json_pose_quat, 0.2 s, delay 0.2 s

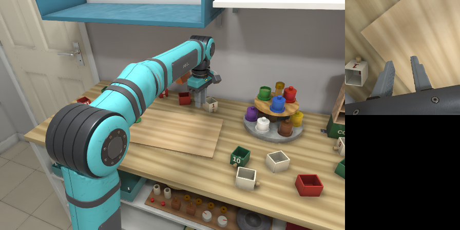R 680 -264 127, 0 -1 -100, -81 59 0, 28. Camera -154 -244 641, 82 10 -57, 8 -100 -6
{"arm": {"position": [0.680, -0.264, 0.127], "rotation": [0.003, 0.453, -0.891, 0.002], "gripper": 0.028}}

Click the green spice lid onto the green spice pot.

{"arm": {"position": [0.696, -0.143, 0.112], "rotation": [0.001, 0.453, -0.891, 0.000]}}
